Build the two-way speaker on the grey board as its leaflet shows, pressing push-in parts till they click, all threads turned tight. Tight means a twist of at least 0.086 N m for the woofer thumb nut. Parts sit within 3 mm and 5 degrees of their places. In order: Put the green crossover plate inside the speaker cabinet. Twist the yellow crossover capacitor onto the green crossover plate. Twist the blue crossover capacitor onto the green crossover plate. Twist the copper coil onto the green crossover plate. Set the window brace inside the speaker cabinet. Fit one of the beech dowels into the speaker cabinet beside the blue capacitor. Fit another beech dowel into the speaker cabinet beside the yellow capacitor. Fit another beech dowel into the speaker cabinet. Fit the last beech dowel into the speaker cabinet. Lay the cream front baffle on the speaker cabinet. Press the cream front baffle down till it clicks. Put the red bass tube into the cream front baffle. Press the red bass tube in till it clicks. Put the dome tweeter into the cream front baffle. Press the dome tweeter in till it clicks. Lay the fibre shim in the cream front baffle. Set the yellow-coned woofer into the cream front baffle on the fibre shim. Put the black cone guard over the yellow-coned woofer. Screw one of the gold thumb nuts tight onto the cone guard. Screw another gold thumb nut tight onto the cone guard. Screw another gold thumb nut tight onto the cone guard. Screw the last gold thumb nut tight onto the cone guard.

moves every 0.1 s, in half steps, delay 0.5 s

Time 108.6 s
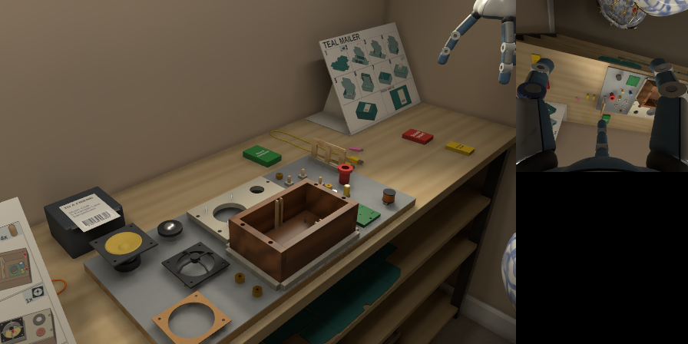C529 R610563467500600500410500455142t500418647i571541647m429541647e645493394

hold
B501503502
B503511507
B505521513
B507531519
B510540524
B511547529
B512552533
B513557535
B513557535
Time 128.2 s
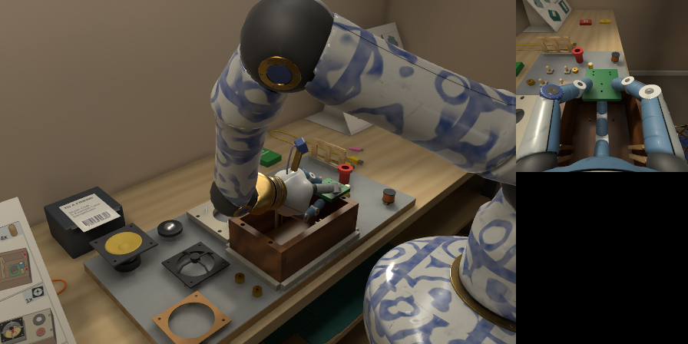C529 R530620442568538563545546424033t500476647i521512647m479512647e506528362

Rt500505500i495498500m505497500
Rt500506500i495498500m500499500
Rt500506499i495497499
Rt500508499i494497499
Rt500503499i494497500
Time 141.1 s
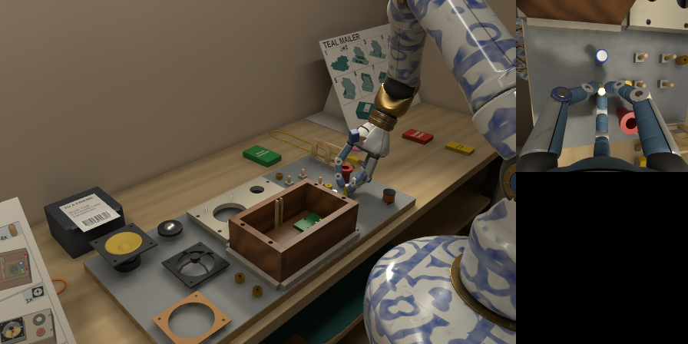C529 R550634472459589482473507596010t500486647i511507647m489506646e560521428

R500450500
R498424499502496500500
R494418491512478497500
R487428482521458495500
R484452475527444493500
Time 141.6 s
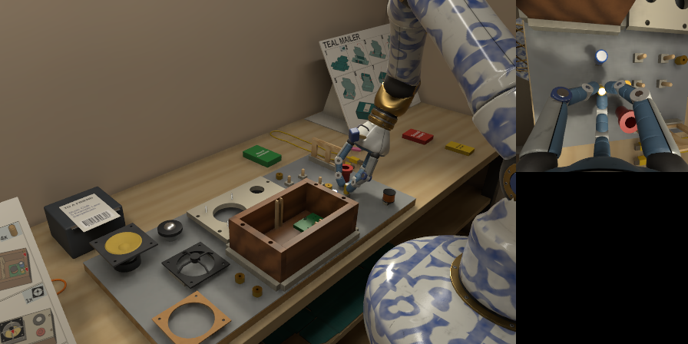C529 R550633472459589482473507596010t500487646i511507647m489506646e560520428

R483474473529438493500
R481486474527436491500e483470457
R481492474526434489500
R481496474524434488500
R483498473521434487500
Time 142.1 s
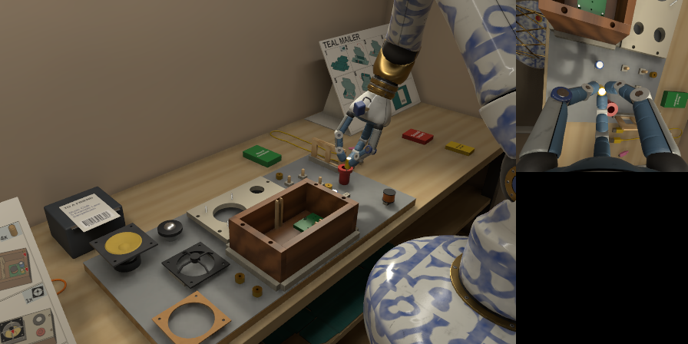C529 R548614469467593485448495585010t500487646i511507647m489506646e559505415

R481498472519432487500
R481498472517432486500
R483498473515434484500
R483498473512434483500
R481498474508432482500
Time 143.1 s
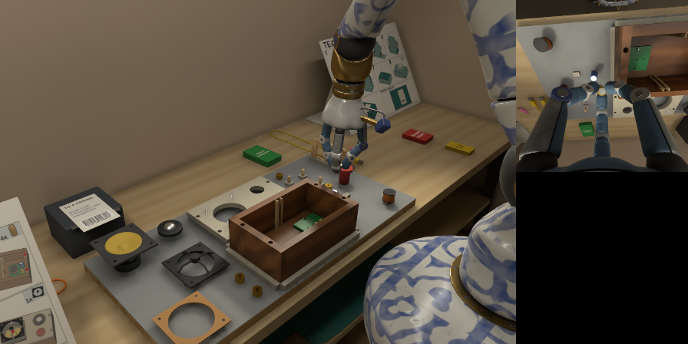C529 R539612454501600501405501470010t500487646i511507647m489506646e553494396

R483500473496434474500
R483500473493436473500
R483498471491436473500
R483500471489434472500
R483506473487438470500
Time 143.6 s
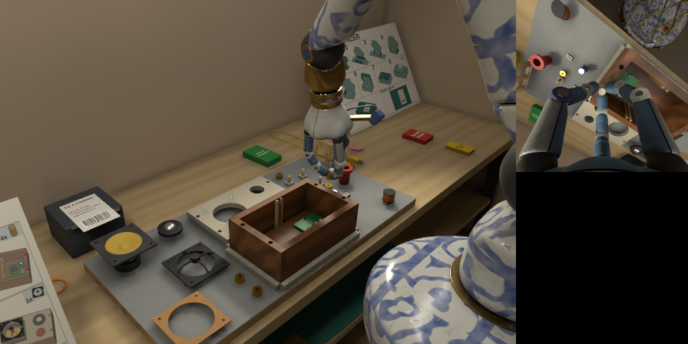C529 R535611448516598509438517423010t500487646i511507647m489506646e549493390

R484514475485442471500
R489540482489460480500
R498564492494480491500
R504560499e462532513
R507540502500498500500
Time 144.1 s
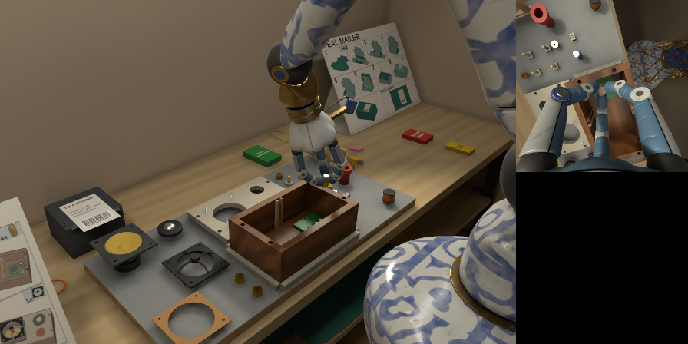C529 R530611440535592518506516402010t500486646i511506646m489506646e543495385

R504524501
R504516501
R502508501
hold
R500500500
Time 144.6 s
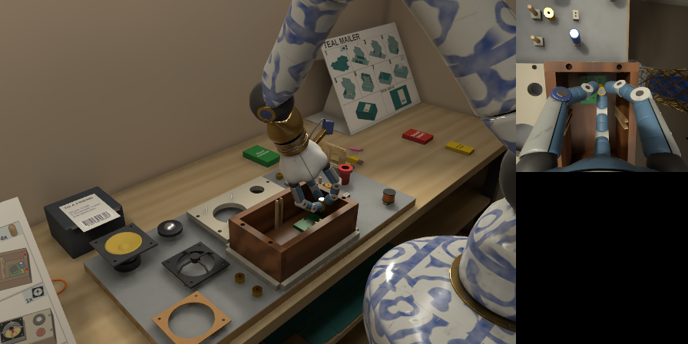C529 R530623438541589520527509404010t500486646i511506646m489506646e534501388

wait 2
R504504499500496500500
R506508501502490501500
R508512500502486501500
R508512500502486501500
R506510501
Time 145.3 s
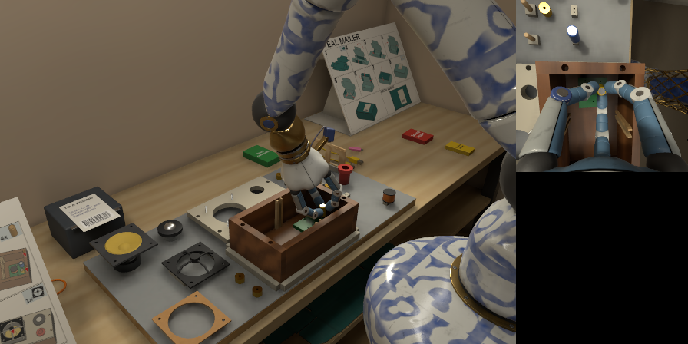C529 R530626438540589520527509404010t500486646i511506646m489506646e532503389

R502506501
R502504501
Rt500507497i494495497
hold
hold
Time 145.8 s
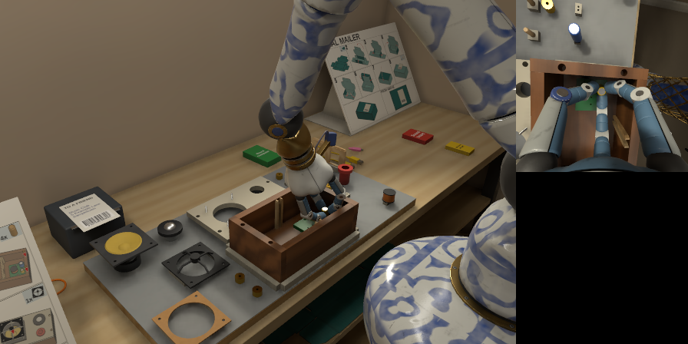C529 R532629439537589525536511408010t500486646i511506646m489506646e531504388

R500500500500500502500
R500500500499500502500
R500500500
R500502500
R500504500
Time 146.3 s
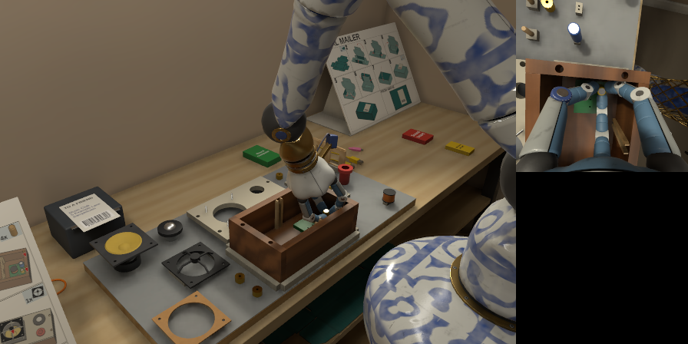C529 R532630439537589525537511408010t500486646i512506646m489506646e531504388

R500504500
R500504500
R500504500
R500506502498504500500
R500506502496508501500
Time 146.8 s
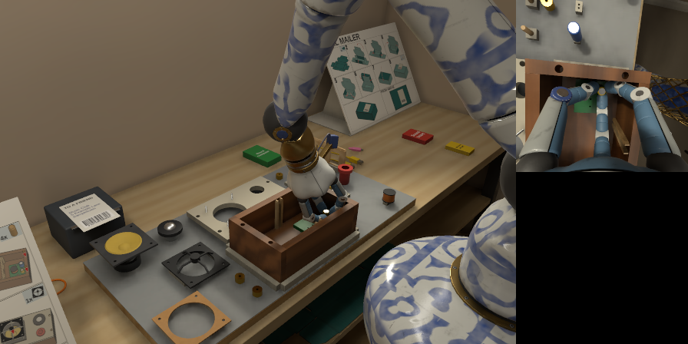C529 R532630439536590525536511407010t500486646i512506646m490506646e531504389

R500506502496508501500
R500500500500498500500
R501498498504494499500
R502500500502496500500
R500500500
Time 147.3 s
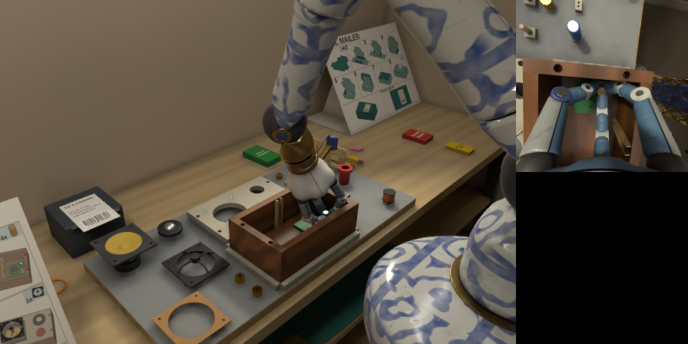C529 R532631439537590523534510407010t500487646i512506646m490506646e531505390

Ri492495496m506495496
R500500500
Rt500509496i490494495m508494495
Rt500513493i485491491m514491491
R500502502498502500500t500514492i484490490m516490489
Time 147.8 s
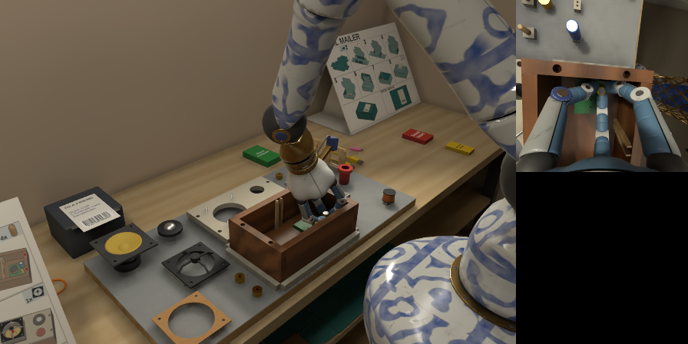C529 R532631439537590524535510407010t500486646i512506646m490506646e531504389

R500504502496504501500
R502504501496506501500i484490490m515489490
R502506501498510500500
R500508502498512499500
R500508502
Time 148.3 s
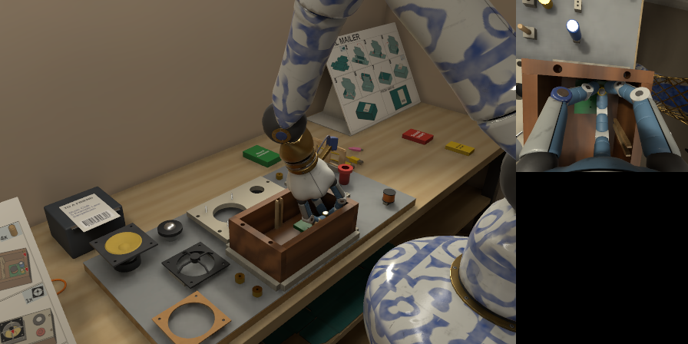C529 R532631439537590523535510407009t500487646i511506646m490506646e531505390

R502510501
R502510501
R502510501
hold
hold
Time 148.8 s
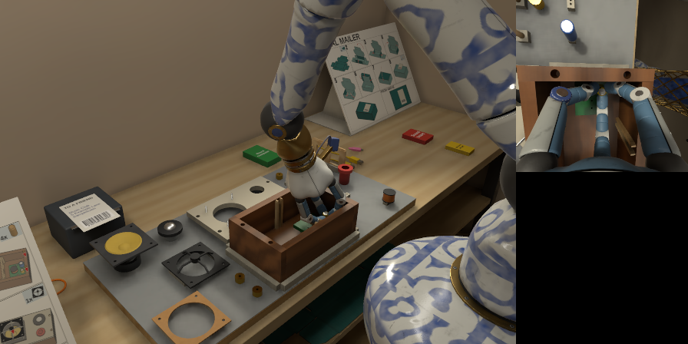C529 R532632439538591518528508404009t500487646i511506646m491506645e531506393

R502504501t500507497i491495496m507495496
R502498501t500501500i499500500m501500500
Rt500499500i501500500m499500500
Rt500499500i501500500m499500500
Rt500499499i501500499m499500499
hold
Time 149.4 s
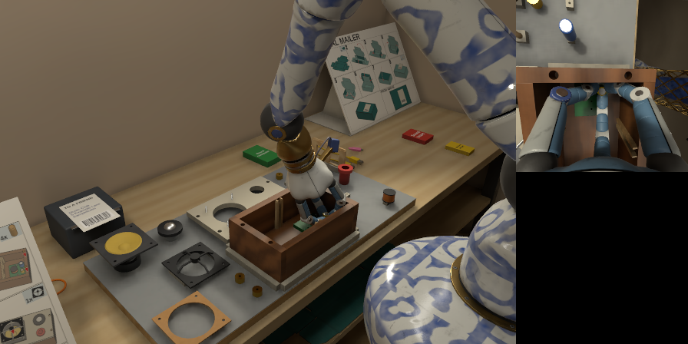C529 R532632439538591518528508404009t500487646i512505646m491506645e531506393

Rt500499499i502500499m499501499
R500498500501500496500t500499500i502501500
R498498500501500489500t500498500i503501500m498501500
R496496499501500489500i504501500
R496492499501498489500t500500501i503500500
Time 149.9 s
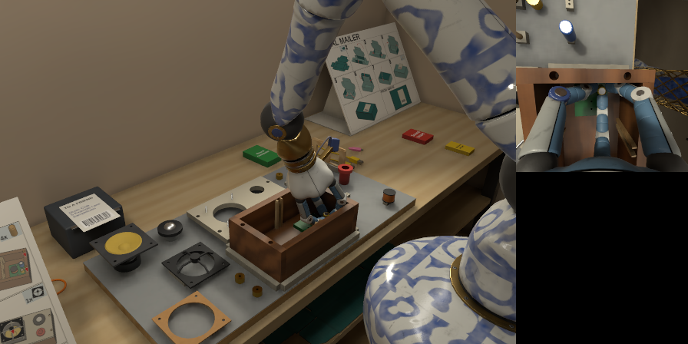C529 R532632439538591518528508404013t500485646i513507646m489507645e531506393

R493486498t500500501i502501501m498501501
R489482497i500501501m498501501
R491478498t500499500m497501501
R498478499
R500486500t500499500i500501500
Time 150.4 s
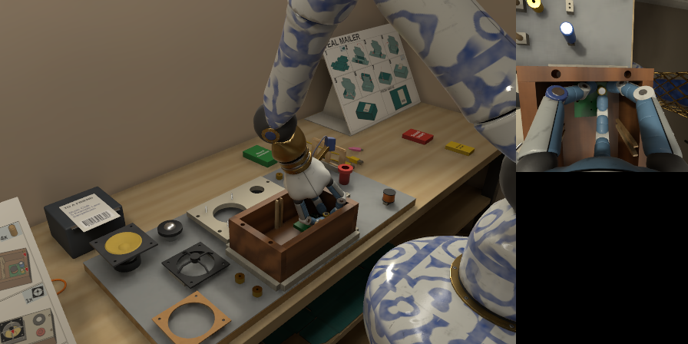C529 R532631439544588519528507404018t500482646i516508646m487508645e529508392

hold
hold
R498484499
R497466497500502500500
R500446500503510503500
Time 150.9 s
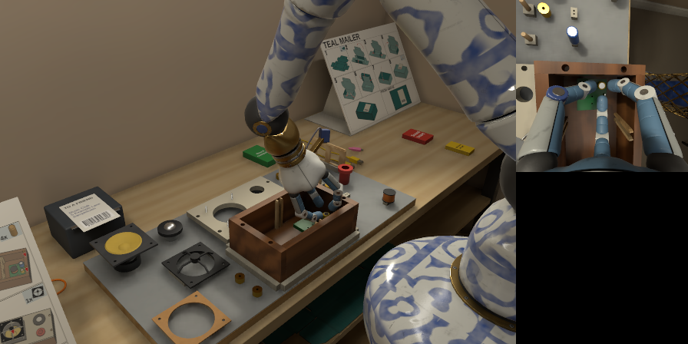C529 R530627439546587520529506405020t500482646i516509647m485509646e530505390

R501436506506520509500
R505450513510538516500
R509474518512554522500
R509490520512560524500
R509498520512560524500t500499500
